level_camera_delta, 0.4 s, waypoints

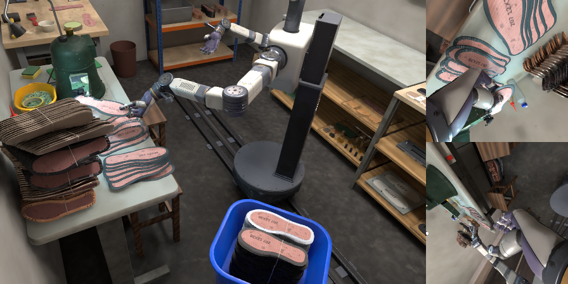R -6 777 1744, -39 -31 -87, -23 94 -23, 47, tips 15 16 124, 21 78 125, 4 77 125, -12 78 122, -27 80 110. L -325 800 1104, -92 -10 -37, 9 -99 7, 0, tips 15 -37 124, 21 -51 126, 4 -52 124, -13 -50 122, -28 -50 110. Base. Camera 1706, 4 65 76, 100 -6 0

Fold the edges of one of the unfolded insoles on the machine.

R500500500500500500499t500500500i500500500m500500500r500500500 L486500463500525500500t502484494i500504498m500500500r501503499l500500500 B499500500
